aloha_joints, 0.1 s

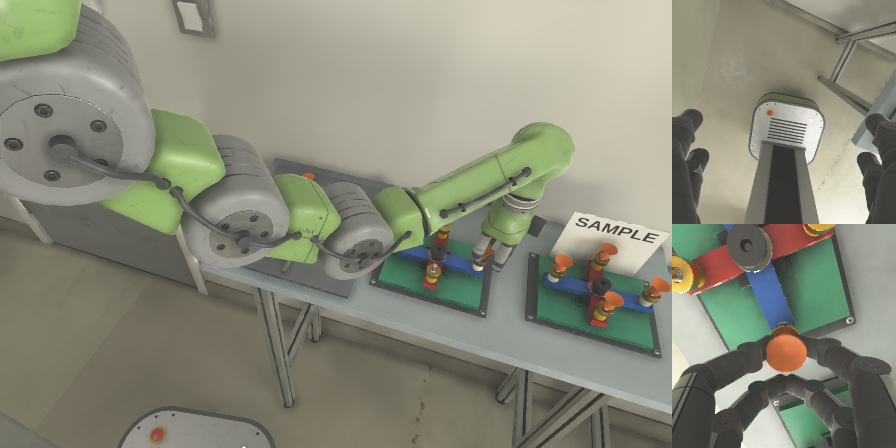R joints 57 35 4 63 135 128 108, 375 -645 85, 1 0 -100, 86 -50 1, 10, tips 19 -11 146, 18 15 145, -18 6 146, -18 -3 146. L joints -17 -34 82 66 117 151 -126, 415 95 168, 0 0 -100, 17 -98 0, 126, tips 18 74 147, 18 -74 147, -18 -74 147, -18 74 147. Torso joints 817. Base. Camera -157 -431 721, 67 10 -74, 15 -99 0
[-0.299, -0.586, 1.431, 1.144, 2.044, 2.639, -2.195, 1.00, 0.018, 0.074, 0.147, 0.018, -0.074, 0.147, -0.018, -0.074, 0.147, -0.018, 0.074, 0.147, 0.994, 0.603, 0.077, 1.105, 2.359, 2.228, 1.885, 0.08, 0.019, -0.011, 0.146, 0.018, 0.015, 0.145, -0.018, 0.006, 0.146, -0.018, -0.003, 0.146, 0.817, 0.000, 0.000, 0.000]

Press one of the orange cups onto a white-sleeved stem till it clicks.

[-0.299, -0.586, 1.434, 1.142, 2.043, 2.641, -2.197, 1.00, 0.018, 0.074, 0.147, 0.018, -0.074, 0.147, -0.018, -0.074, 0.147, -0.018, 0.074, 0.147, 0.990, 0.597, 0.089, 1.113, 2.336, 2.253, 1.873, 0.00, 0.018, 0.015, 0.131, 0.018, -0.021, 0.124, -0.018, -0.029, 0.121, -0.018, 0.032, 0.119, 0.817, 0.000, 0.000, 0.000]
